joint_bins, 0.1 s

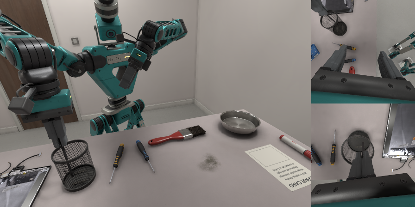R joints -27 128 12 90 -56 73 33, 439 -442 139, 1 -3 -100, -40 -91 3, 5. L joints 113 1 -98 78 -43 58 -69, 388 -188 208, -18 -57 -80, -72 63 -29, 75. Torso joints 141. Camera 846 -504 369, -64 65 -41, 73 68 -7

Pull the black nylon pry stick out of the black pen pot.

131 126 128 133 128 128 127 0 124 129 126 131 127 115 136 200 128
